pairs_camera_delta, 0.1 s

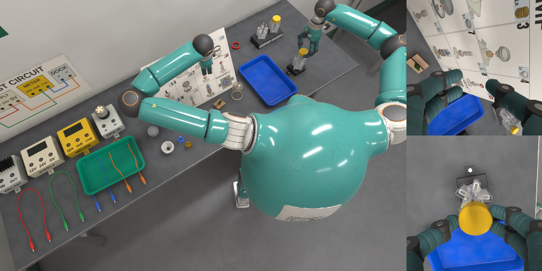R 485 -410 1152, 4 39 92, 43 83 -37, 36, tips 0 -27 145, 12 26 147, -12 26 147. L 10 -310 1026, 4 -5 100, -17 -99 -4, 28, tips 0 23 146, 12 -22 147, -12 -22 147. Base. Camera 1074, -5 -39 -92

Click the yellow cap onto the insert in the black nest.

R: position x=+1 y=+0 z=+2 rotation rx=+0.1 ry=+0.0 rz=+0.0 grip=-15 thumb thumb_x=+0 thumb_y=+4 thumb_z=-1 index index_x=+0 index_y=-3 index_z=-1 middle middle_x=+0 middle_y=-4 middle_z=-1 | L: position x=+0 y=+0 z=+0 grip=+1 thumb thumb_x=+0 thumb_y=+1 thumb_z=+0 index index_x=+0 index_y=+0 index_z=+0 middle middle_x=+0 middle_y=+0 middle_z=+0
